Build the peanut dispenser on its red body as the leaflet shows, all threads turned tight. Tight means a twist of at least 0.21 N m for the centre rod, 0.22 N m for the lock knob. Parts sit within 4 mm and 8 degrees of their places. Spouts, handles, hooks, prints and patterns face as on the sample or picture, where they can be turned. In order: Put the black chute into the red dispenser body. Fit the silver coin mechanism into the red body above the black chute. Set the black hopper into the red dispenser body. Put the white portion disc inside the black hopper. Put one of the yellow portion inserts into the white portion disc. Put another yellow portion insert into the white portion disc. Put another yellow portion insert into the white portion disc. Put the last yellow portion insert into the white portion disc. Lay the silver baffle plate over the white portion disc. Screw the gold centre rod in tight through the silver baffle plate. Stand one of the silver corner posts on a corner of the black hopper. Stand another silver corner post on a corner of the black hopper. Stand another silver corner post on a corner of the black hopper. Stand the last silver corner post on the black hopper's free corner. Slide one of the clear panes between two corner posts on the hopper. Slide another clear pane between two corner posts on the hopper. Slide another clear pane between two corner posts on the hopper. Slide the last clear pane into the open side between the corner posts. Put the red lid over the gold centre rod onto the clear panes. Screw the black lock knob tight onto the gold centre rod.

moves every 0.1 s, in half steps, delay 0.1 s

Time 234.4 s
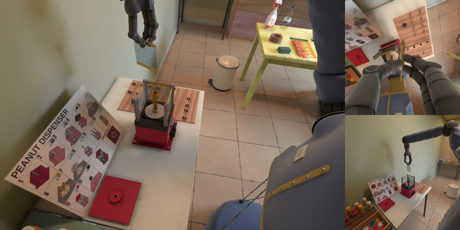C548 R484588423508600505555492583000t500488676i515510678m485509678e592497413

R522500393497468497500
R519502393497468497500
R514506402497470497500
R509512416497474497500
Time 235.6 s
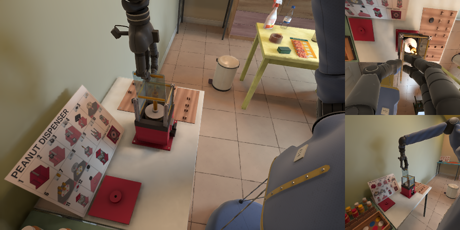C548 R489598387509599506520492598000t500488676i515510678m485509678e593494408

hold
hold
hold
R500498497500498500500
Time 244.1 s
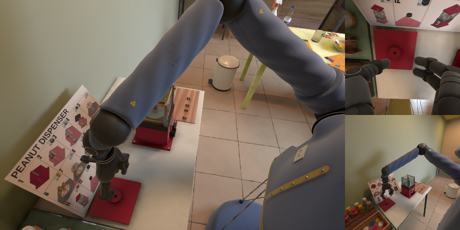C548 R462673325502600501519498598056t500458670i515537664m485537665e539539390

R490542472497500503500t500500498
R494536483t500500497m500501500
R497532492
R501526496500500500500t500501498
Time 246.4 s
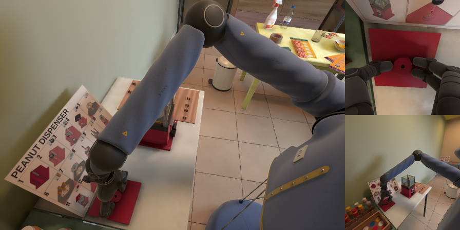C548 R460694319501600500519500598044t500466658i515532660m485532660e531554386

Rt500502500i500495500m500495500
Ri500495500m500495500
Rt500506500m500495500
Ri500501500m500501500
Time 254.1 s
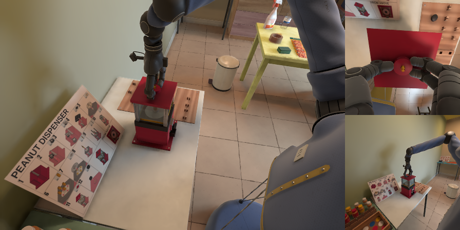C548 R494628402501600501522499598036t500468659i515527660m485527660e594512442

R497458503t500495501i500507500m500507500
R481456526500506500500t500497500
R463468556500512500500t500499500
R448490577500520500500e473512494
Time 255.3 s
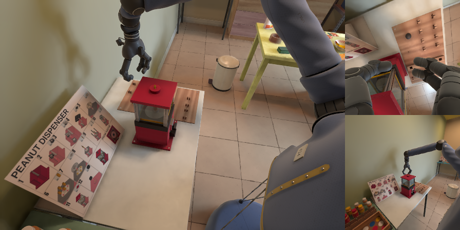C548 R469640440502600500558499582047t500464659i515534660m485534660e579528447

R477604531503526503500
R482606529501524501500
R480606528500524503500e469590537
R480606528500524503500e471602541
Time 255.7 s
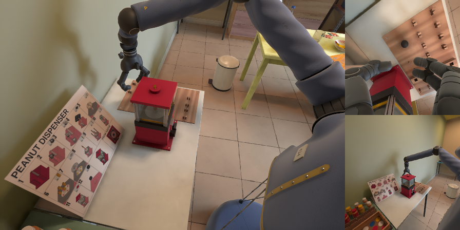C548 R464663447502600500572499569047t500464659i515534660m485534660e572544454

R483600528501524501500e472594531
R487584520501520501500e475574518
R492568512501512501500e482556511
R496546504501506501500e490538508
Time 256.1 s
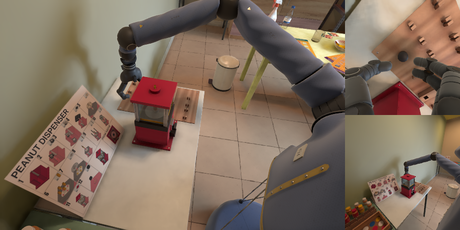C548 R460685453501600500582499557047t500464659i515534660m485534660e565564460

R500532500e490528505
R501514499
R501502499
hold
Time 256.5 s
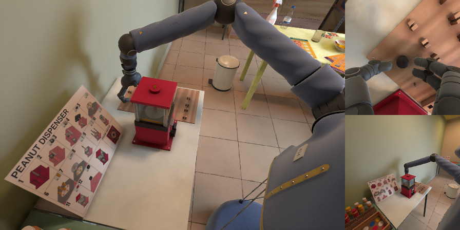C548 R460690454501600500583499556047t500464659i515534660m485534660e565567461

hold
R500512497t500504500i500495500m500495500
R500524497
R500530497i500495500
R500524497t500506500i500495500m500495500
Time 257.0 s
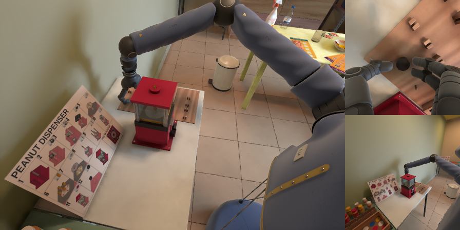C548 R460694454501600500583499556040t500468659i515530660m485530660e564569461

R500512497i500495500m500495500
Ri500495500m500495500
Rt500503500i500495500m500495500
Ri500495500m500495500
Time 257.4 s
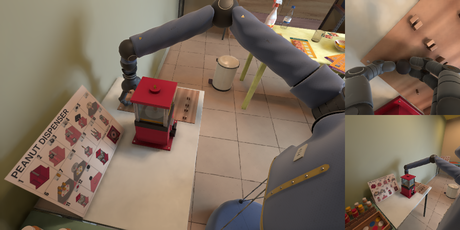C548 R460696454501600500583499556029t500473659i515524660m485525660e563570462

Rt500503500i500495500m500495500
Rt500499500i500500499m500495500
Ri500501500m500495500
Rt500502499i500498499m500498499
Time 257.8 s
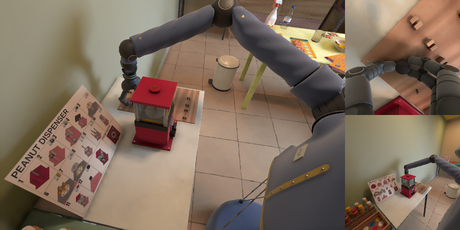C548 R460696454501600500583499556026t500473659i515522660m485521661e563570462

Rt500507497i500494498m500497498
hold
hold
Rm500497498
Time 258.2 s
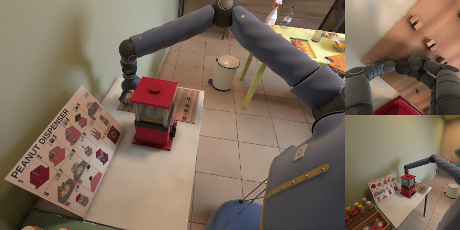C548 R460696454501600500583499556023t500475658i515521660m485519660e563570462

Rt500506498i500494498m500496498
Rt500507497i500493498m500495498
hold
Rt500508497i500492497
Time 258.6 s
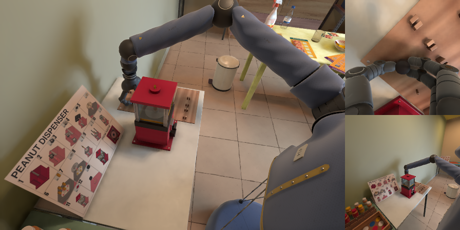C548 R460696454501600500583499556022t500475658i515521660m485519660e563570462

Rm500495498
R501494499m500494498
R501480499
R501462496501498501500i500491497
R505438488501486501500t500508496
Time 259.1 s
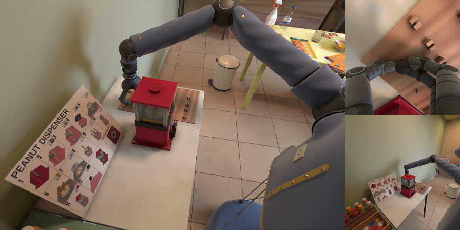C548 R460695454501600500583499556022t500475658i515521660m485519660e564570462

R512420481500474500500t500509496i500491496m500494497
R517406475500464500500
R519396474500458500500m500493497
R517396472500458500500i500490496e520428472
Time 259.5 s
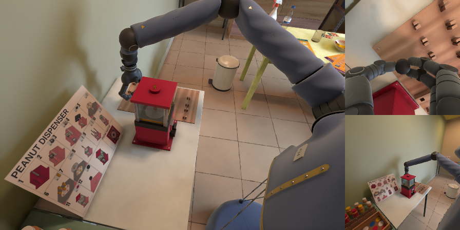C548 R462679451500600500572500569022t500475658i515521660m485519660e568559460

R517396472501458499500e518428468
R517396472501456499500e518432468
R518396471501456499500
R518396471501456499500
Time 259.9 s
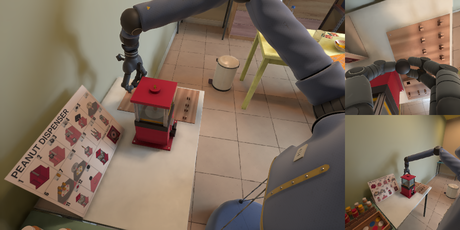C548 R465657445499600501546499589022t500475658i515521660m485518660e574542455

R520396467501456499500
R524402462501456499500
R529406453501456499500
R536414443501456499500
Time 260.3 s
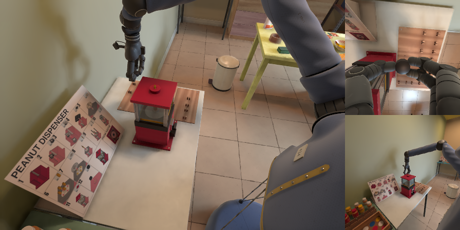C548 R470634438498600502510498599022t500475658i515521660m485518660e583524446

R541424437501456499500
R546434428500456497500
R550444421500456497500
R553456415501456499500
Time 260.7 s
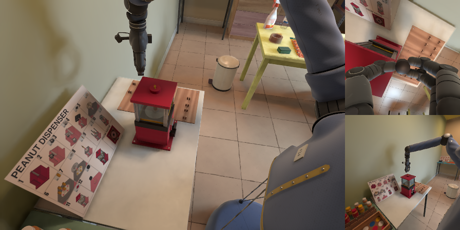C548 R478620426498600503481497598022t500475658i515521660m485518660e590514441

R555468415501456499500e537464480
R553484418500460497500e532472486
R546496428499466499500e522484493
R532514450499478499500
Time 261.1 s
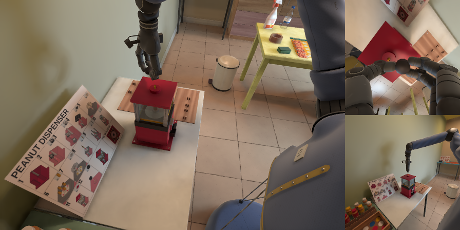C548 R489613409498600503451496587022t500475658i515521660m485518660e599506437

R517526472499488499500
R505528488
R503524494
R501512496
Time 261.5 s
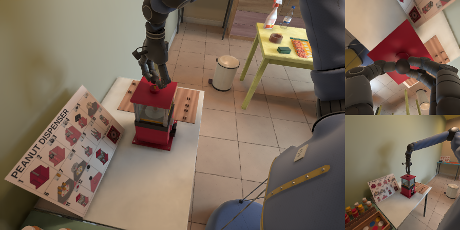C548 R494618402498600503441497581022t500475658i515521660m485518660e600506437

hold
hold
R501498499
R501502499
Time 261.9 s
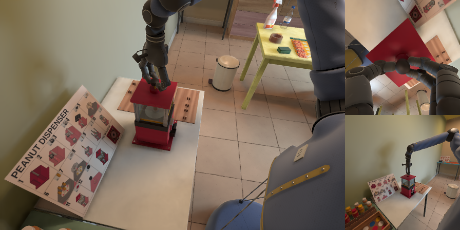C548 R494620402498600502442497581022t500475658i515521660m485518660e599507438

R501506499i500490495
R501508499
R501508499501500501500
R503508497
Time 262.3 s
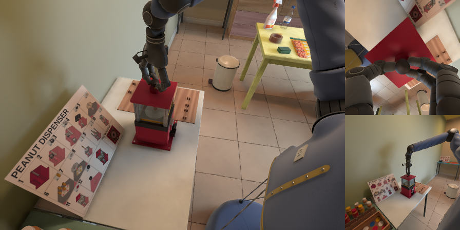C548 R494621402498600502442497581021t500475658i515521660m485518660e599508439

R503508497
R501508496
R501508496
hold
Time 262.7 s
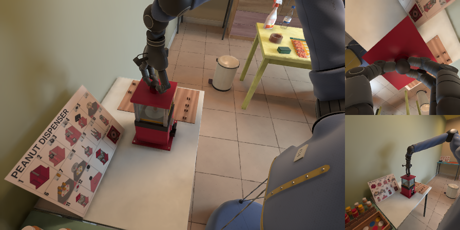C548 R494623402498600503442496581021t500476658i515521660m485518660e598508440

hold
R501498496
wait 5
R501498496497514497500
R501496496494532495500t500507498m500495498
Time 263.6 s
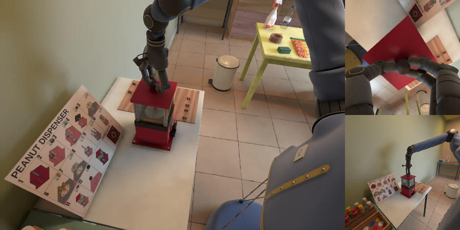C548 R494623402498600503442496581021t500476658i515521659m485518660e598508440

R501498496496560496500i500491496
R501498496499586499500t500507498m500496498
R501498496500600500500
R501498496500604500500t500507497i500492496e485526522
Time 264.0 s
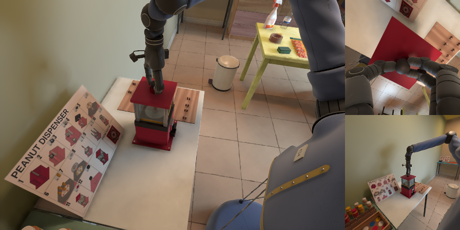C548 R494623402500600500479500598022t500475659i515521659m485518660e596512444

R501498496500604500500
R501498496500598500500m500496499
R501498496500596500500
R501500496500596500500e487524515
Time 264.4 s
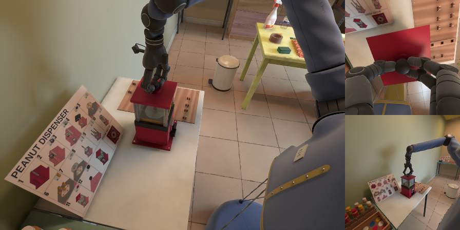C548 R494623402500600500560500580022t500475659i515520659m485518660e593519450

R500498497501598499500i500492497
R501498496501598499500
R501500499500598500500
R501498499500596500500e491522516
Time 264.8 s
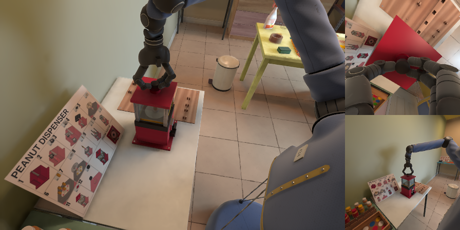C548 R494623402501600500596499529022t500475659i515521659m485518660e592523452

R501500499500596500500
R503500497501594501500e492518512
R501498499500592500500e501496496
R503498497500592500500e501492493
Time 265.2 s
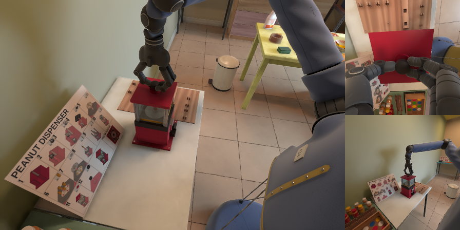C548 R494623402500600500591500459022t500475659i515520659m485518660e590527455

R503500497500594500500
R501500499500596500500e493514510
R501500499500592500500e503492494
R503498497501592501500
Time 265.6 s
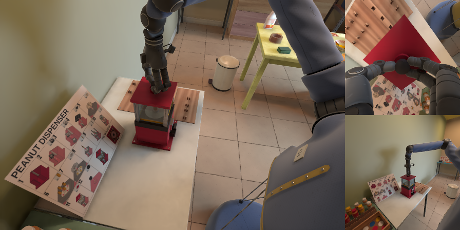C548 R494623402500600500544500410022t500475659i515520659m485518660e590527455

R504498498500590500500e495510506
R504500498500590500500e495510506
R503500497500588500500e503492494
R503498497500590500500
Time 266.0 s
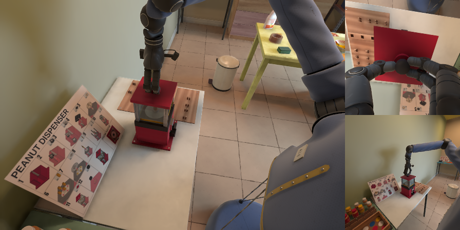C548 R494623402501600500478500402022t500475659i515520659m485518660e590526454

R503498497500590500500e496510507
R503500497500590500500
R504500496501588501500e500498497
R503500497501592501500e504490493
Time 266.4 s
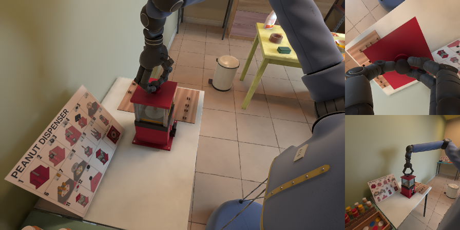C548 R494623402501600500417500444022t500475659i515520659m485518660e590526454

R504498496500596500500
R503500497500594500500e492520512
R503500497500590500500
R503498494500578500500e496504502
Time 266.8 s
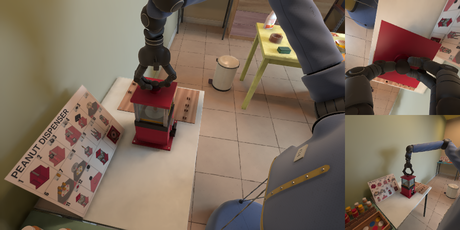C548 R494623402500600500400500501022t500475659i515520659m485519660e590527455

R501500496500546500500
hold
R503498497500502500500
hold
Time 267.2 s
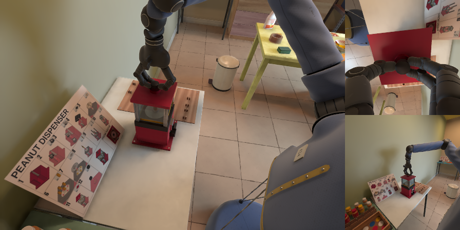C548 R494623402500600500407500537022t500475659i515520659m485519660e590527455

hold
R503498494500496500500t500504498i500495498m500497499e503492494
R503498494500492500500t500501500i500499500m500499500e506482487
R504496496500480500500t500499500i500501500m500501500e509476484
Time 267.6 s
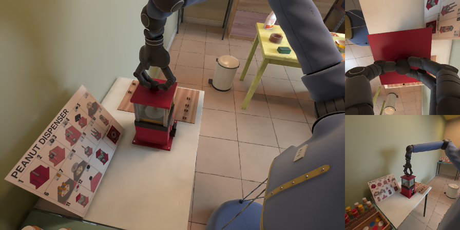C548 R494623402500600500407500537022t500475659i515521659m485519660e590526455

R504496496500464500500t500497500i500502500m500502500
R504498496500438500500t500496500i500503500m500503500
R503498497500414500500t500495500i500503500m500506500
R500498497501400501500t500498500i500504500m500507500
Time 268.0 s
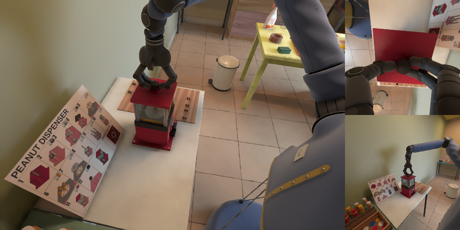C548 R494623402501600500401501512027t500473659i515524660m485522661e592522452

R500496497501398501500i500502500m500506499e506484487
R500496497500400500500t500501500m500503499
R500496497500402500500m500500499e508480483
R500498500500402500500m500499500
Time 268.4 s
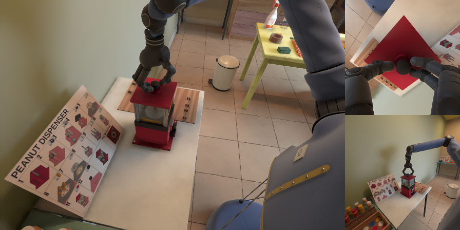C548 R494623402500600500418500442034t500471659i515527660m485528660e594519449

R501498499500402500500e508478480
R500498497501402501500
R500496497501402501500e507476477
R500496497500402500500
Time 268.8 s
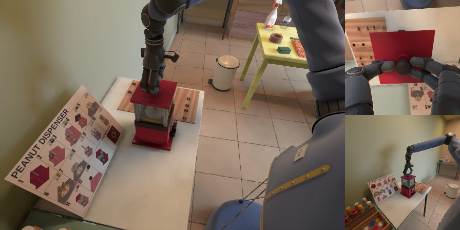C548 R494623402500600500478500402033t500471659i515527660m485527660e596513445

R498496496500400500500e504478474
R497498497500398500500
R500496497501398501500e507476471
R500496497501400501500
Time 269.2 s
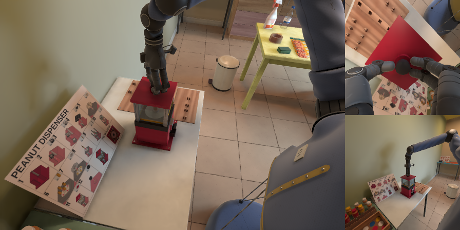C548 R494623402501600500550500413033t500471659i515527660m485527660e597508439

R501496496500398500500e507476469
R500498494500396500500
R500498494500398500500e507476466
R501496496501398501500
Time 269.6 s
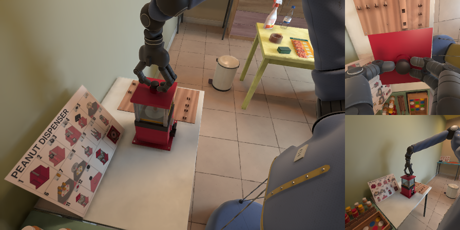C548 R494623402501600500596499472033t500471659i515527660m485527660e599502431

R501496496501398501500
R501496496500398500500e505478464
R501498496500398500500
R501496496500396500500
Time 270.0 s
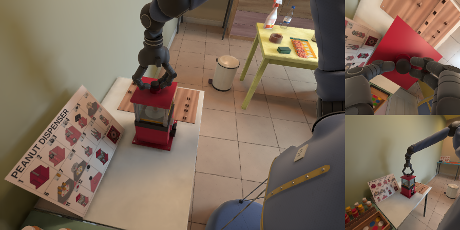C548 R494623402501600500589499546033t500471659i515527660m485527660e601497423

R503498497500396500500e505480459
R503496497500398500500
R503496497500402500500
R501496496500404500500e499496489
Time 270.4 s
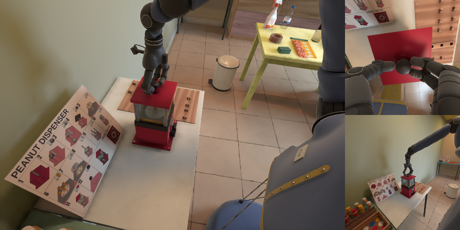C548 R494623402501600500531499595033t500471659i515527660m485527660e602492413

R503498497500404500500e499502507
R503498500500402500500e499504510
R501498499500406500500e497502506
R501498496500440500500
